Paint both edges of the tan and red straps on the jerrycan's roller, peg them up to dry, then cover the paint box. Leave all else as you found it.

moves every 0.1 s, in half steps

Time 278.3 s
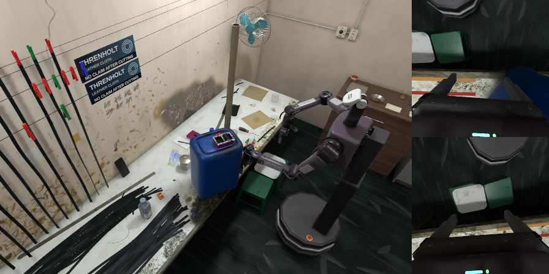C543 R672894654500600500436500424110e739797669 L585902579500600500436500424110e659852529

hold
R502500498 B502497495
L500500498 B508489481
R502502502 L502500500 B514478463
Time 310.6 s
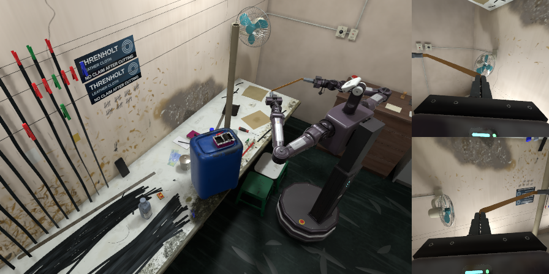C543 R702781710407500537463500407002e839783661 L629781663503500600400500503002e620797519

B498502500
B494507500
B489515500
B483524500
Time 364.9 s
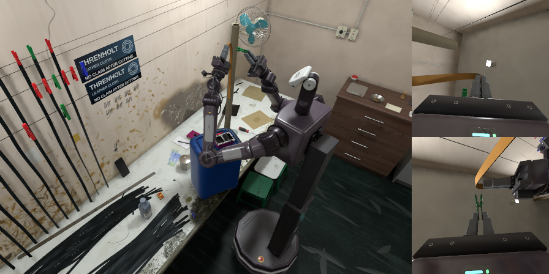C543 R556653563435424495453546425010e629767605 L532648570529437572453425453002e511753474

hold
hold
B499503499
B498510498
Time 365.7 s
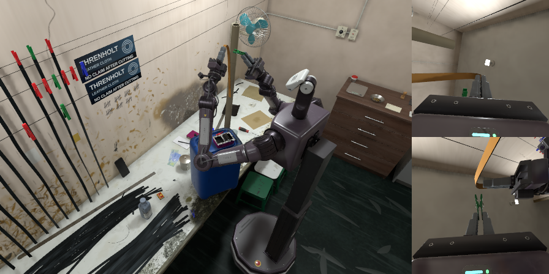C543 R550653555435424496451545425010e623767594 L527648562531437571452425454002e503753466

R499502494 B493550491
B493553489
B493554489
B493554489
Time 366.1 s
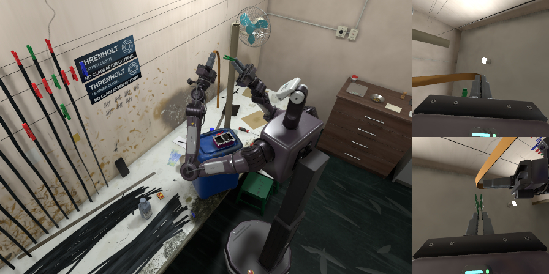C543 R537653539435424498449546427010e611767576 L514648547533437570451425456002e487753452

B493552490
B493548491
B494542492
B495534493
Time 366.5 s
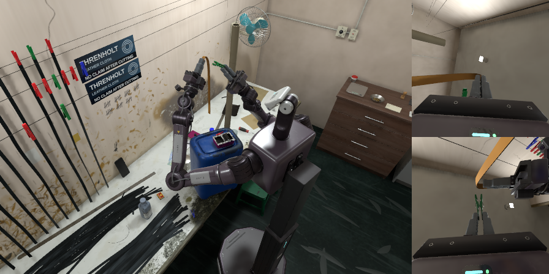C543 R524653524435424500447546429010e600767560 L501648532535437569449425457002e473753439

B497525495
B498516497
B499507498
hold
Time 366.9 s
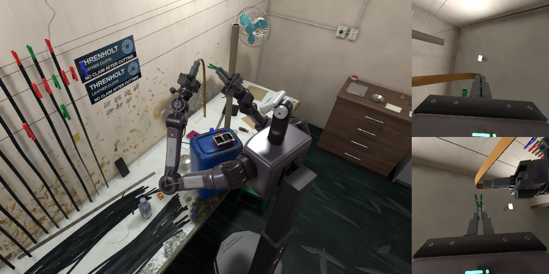C543 R519653519435424501446546429010e596767554 L496648528536437569449425458002e467753435

L508500501
hold
hold
hold
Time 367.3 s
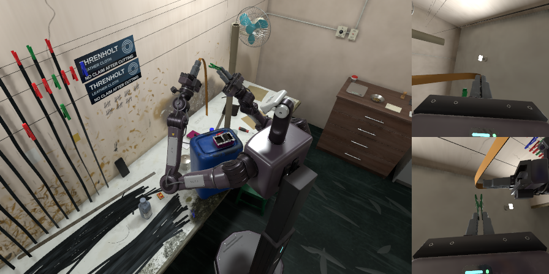C543 R520653520435424501446545429010e596767554 L497648529536437569449425458002e467753435

hold
hold
hold
hold
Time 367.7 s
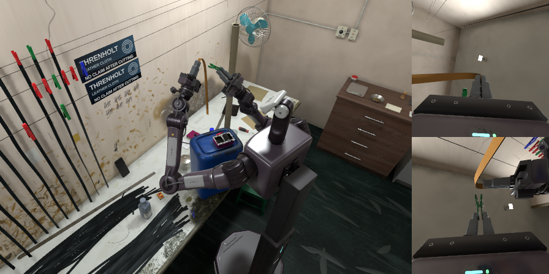C543 R520653519435424501446545429010e596767554 L497648529536437569449425458002e467753435

hold
R497502504 L497500504
R492502511 L493502509
R485500518 L485502516
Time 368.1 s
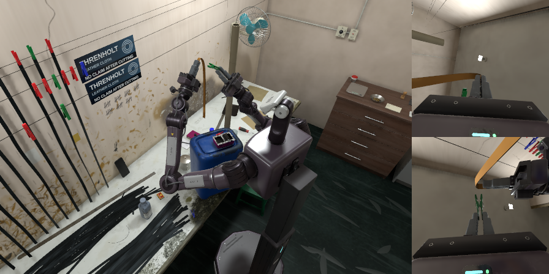C543 R519653521435424501446546429010e596767554 L496648530536437569449425458002e467752436

R479500521 L479502521
R477502521 L476500523
R479502521 L477500521
R478500523 L477502521
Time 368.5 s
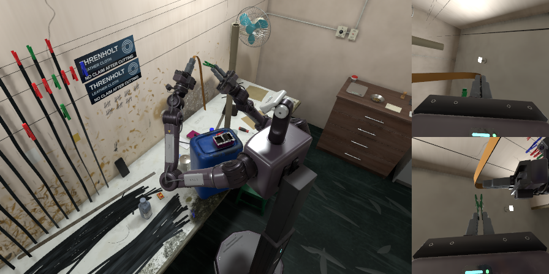C543 R513653526435424501446546429010e596766554 L490648535536437569449425458002e467751439

R478500523500498500500 L477502521
R478502523 L477500521
R479502521 L479500521500498500500
R483502516 L483502518
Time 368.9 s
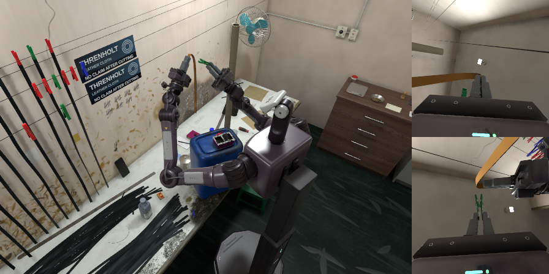C543 R508653531435424500447546429010e595765555 L484648540536437569449425458002e467750442

R490502511 L488500510
R497500504 L497500504
R502500498
hold
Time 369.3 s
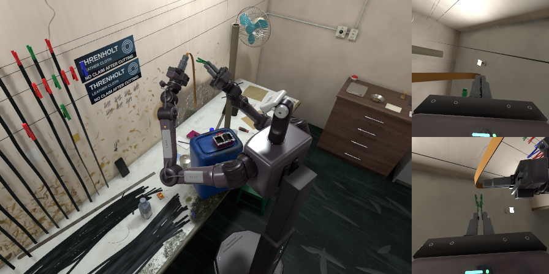C543 R506653533435424500447546429010e594764555 L483648542535437569449425457002e467749443

hold
hold
hold
hold
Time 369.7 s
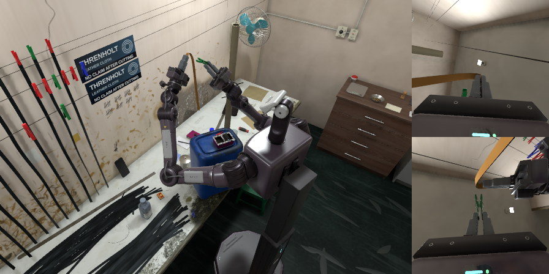C543 R506653533435424500447546429010e594765555 L483648542535437569449425457002e467749443

hold
hold
R504500501
hold
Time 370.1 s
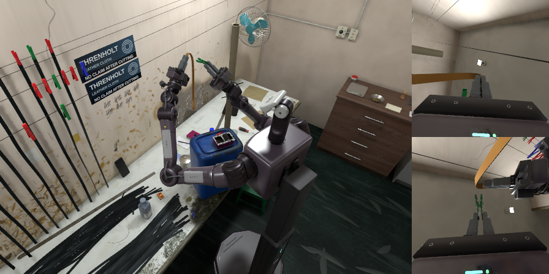C543 R506653533435424500447546429010e594764555 L483648542535437569449425457002e467749443

hold
hold
hold
hold
